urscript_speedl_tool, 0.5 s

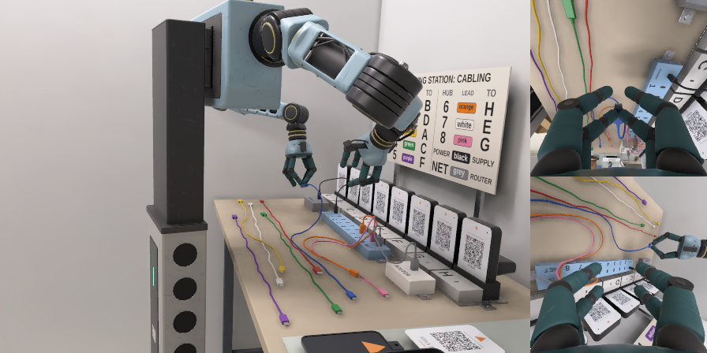R 238 192 1148, -29 71 65, -28 -71 65, 44, tips 19 -30 131, 19 30 131, -19 30 131, -19 -30 131. L 123 271 1411, 10 97 -24, 95 -2 32, 15, tips 18 15 131, 19 -15 131, -19 -8 129, -19 8 129. Base. Camera 407, 1 18 98, 100 -3 0

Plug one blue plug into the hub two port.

speedl(in_tool([0.013, 0.063, 0.087, -0.01, -0.01, -0.01]), a=5) # right
rq_move(155) # right
set_thumb([0.000, 0.000, 0.000]) # right
set_index([0.000, 0.000, 0.000]) # right
set_middle([0.000, 0.000, 0.000]) # right
set_ring([0.000, 0.000, 0.000]) # right
speedl(in_tool([-0.201, 0.018, 0.054, -0.02, -0.49, -0.13]), a=5) # left
rq_move(221) # left
set_thumb([0.000, 0.000, 0.000]) # left
set_index([0.000, 0.000, 0.000]) # left
set_middle([0.000, 0.000, 0.000]) # left
set_ring([0.000, 0.000, 0.000]) # left
set_base([0.000, 0.000, 0.000])
